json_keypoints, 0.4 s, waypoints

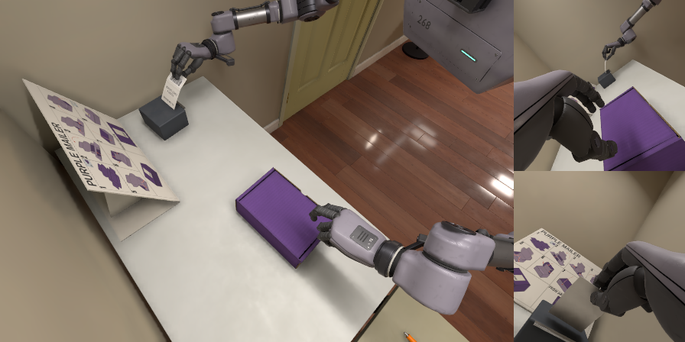R 575 -452 160, 78 33 -53, 49 21 85, 0, tips 15 42 123, 21 53 125, 5 52 124, -12 42 56, -28 39 51. L 402 193 181, 16 -39 -91, -33 84 -42, 55, tips 15 -12 124, 24 -82 126, 5 -82 125, -11 -40 66, -27 -37 60. Base. Camera 652 303 746, -24 -46 -85, -91 40 4
{"right": {"points": [481.3, -491.4, 224.1, 569.9, -453.9, 151.8, 579.7, -449.7, 168.7], "thumb": [14.9, 41.6, 123.1], "index": [20.9, 52.8, 124.8], "middle": [5.0, 52.4, 124.2], "ring": [-11.7, 42.0, 55.9], "little": [-27.6, 39.3, 51.1]}, "left": {"points": [383.0, 239.7, 289.7, 389.4, 224.2, 165.1, 414.1, 160.9, 196.8], "thumb": [15.2, -11.7, 124.2], "index": [23.6, -81.5, 125.5], "middle": [5.0, -81.9, 125.0], "ring": [-11.3, -40.3, 65.9], "little": [-27.0, -37.5, 59.8]}, "base": [0.0, 0.0, 0.000]}

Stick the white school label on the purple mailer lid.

{"right": {"points": [477.2, -493.0, 250.9, 566.1, -455.3, 178.8, 575.9, -451.1, 196.0], "thumb": [16.1, 50.2, 120.0], "index": [20.1, 46.1, 122.2], "middle": [5.0, 47.9, 121.8], "ring": [-11.5, 41.7, 56.6], "little": [-27.2, 39.0, 51.8]}, "left": {"points": [383.0, 239.5, 289.6, 389.4, 224.1, 165.0, 414.1, 160.6, 196.8], "thumb": [14.8, -12.3, 124.3], "index": [23.6, -81.6, 125.5], "middle": [5.0, -81.8, 125.4], "ring": [-11.5, -40.3, 66.0], "little": [-27.3, -37.4, 59.9]}, "base": [0.1, 0.0, 0.000]}
